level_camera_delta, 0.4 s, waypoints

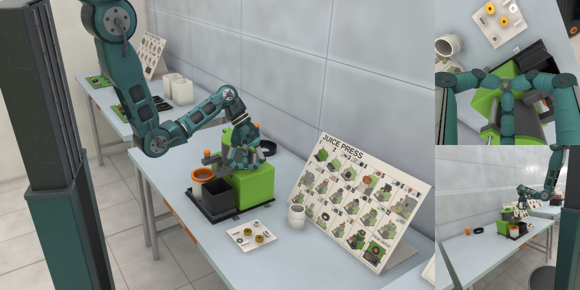R 76 633 1043, 1 100 0, -83 1 56, 16, tips 0 -20 136, 12 7 136, -13 7 136. Base. Camera 860, -1 46 89, 100 2 0

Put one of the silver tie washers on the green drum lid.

R486439618500485501486t500503498i497498498m504498497 B500500500
